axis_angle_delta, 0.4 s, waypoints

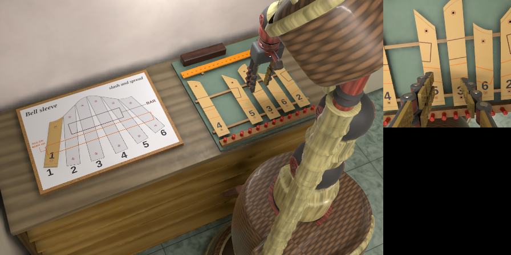R 406 -214 120, 1 1 -100, -36 -93 -1, 45. Base. Camera -182 636 1291, 42 -39 -82, -66 -75 3

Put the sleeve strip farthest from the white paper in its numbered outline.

position: -6.2 -13.5 -3.9; rotation: -0.15 0.08 0.99 3.2
base: 0.0 0.0 0.0
